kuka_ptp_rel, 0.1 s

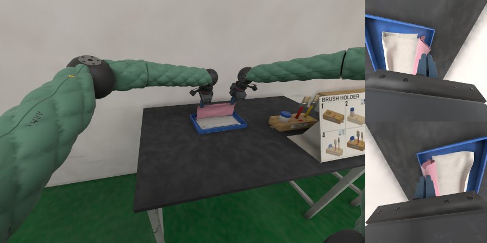R joints -45 120 33 96 97 -53 -58, 845 -560 119, 37 -3 -93, -92 7 -37, 2. L joints 105 -9 -106 67 89 -71 -17, 859 -352 120, 38 -3 -93, 92 -7 38, 2. Torso joints 526. Base. Camera 149 -32 505, 81 -22 -55, -27 -96 0

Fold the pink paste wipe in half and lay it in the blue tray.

R: PTP_REL {A1 0.50, A2 -0.92, A3 -0.76, A4 1.54, A5 -1.31, A6 0.27, A7 1.04}
R: GRIP(3.8)
L: PTP_REL {A1 -0.20, A2 0.31, A3 -0.21, A4 1.72, A5 -0.70, A6 0.22, A7 1.56}
L: GRIP(4.5)
